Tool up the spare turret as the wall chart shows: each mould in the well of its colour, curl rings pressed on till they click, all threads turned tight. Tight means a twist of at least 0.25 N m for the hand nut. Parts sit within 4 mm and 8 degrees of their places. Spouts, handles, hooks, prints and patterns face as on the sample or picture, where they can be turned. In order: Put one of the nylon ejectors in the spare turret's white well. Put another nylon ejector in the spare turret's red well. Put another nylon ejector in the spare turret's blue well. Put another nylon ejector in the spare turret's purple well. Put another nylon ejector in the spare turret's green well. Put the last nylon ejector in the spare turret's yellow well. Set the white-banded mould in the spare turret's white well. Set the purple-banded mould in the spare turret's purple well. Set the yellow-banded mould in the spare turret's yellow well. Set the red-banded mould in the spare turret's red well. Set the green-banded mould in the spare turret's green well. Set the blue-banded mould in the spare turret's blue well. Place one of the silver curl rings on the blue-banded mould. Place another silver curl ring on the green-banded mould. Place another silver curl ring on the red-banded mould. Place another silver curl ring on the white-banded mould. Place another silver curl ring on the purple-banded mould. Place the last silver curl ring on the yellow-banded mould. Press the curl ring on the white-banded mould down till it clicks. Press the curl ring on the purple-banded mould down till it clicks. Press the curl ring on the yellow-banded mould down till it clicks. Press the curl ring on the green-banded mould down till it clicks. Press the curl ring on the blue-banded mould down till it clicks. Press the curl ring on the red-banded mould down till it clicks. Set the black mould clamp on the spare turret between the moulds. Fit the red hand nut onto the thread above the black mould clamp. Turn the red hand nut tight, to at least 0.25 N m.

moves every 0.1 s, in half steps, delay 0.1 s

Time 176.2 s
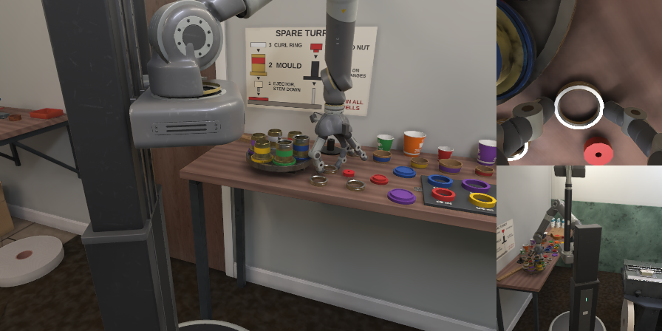C523 R567610509500600500588500548051t500461676i530623658m500535678r470623658e547457459

R500456500t500519495i500492506m500474492
R500430500i500492506m500474492r500492506
R498414499i500492506r500492505
R497410501i500492505r500492505
R496410505i500493505r500493504
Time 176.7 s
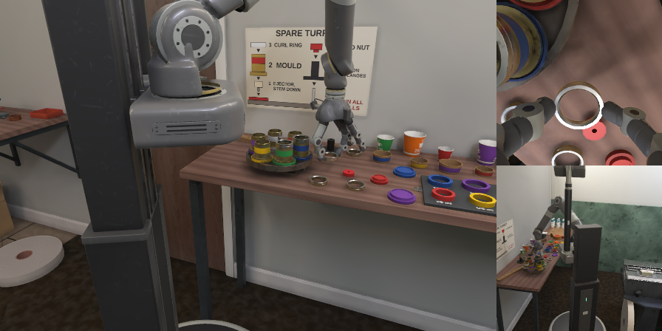C523 R567596509500600500588499548048t500462676i530611668m500534677r470610668e543448453

R487418512i500495503r500493504
R466438530i500496502r500493504
R445460548i500500499r500494503e473482516
R425480567i500498501e475494534
R416496574i500496502r500497501
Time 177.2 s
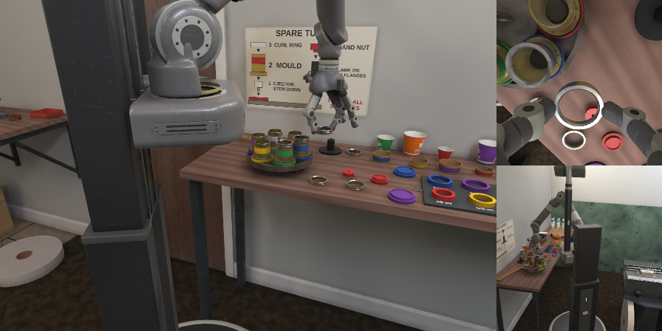C523 R560577515500600500588500548048t500462676i530603673m500534677r470600674e534437450

R423510568i500494503r500497501
R438520554500498500500
R462522535
R481520517i500497501r500499500
R494510504
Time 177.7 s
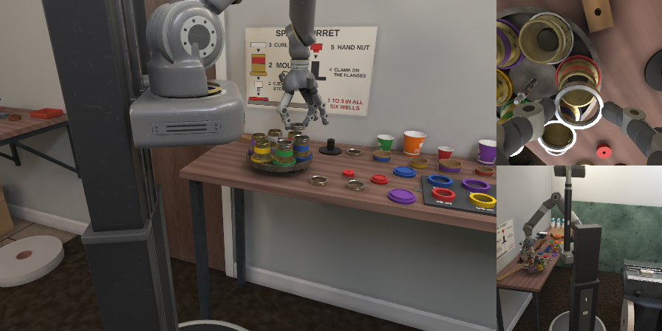C523 R542580531500600500587500549048t500462676i530598675m500534677r470595676e529440463

R498502499
Ri500498501
hold
R500500500
R500506500501500503500
R501510503501500504500
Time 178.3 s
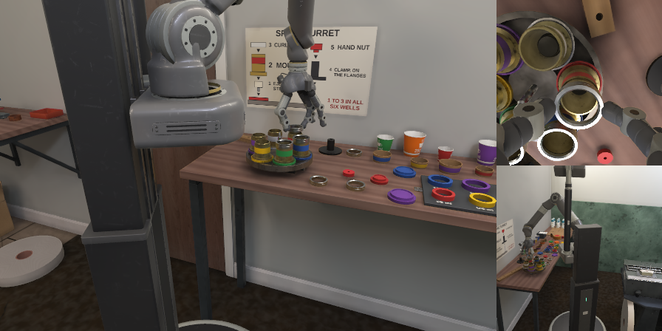C523 R541581532500600500587500549048t500462676i530594677m500534677r470595676e529441464

R502514501
R500516500
R498512499
R500506500
R500504500
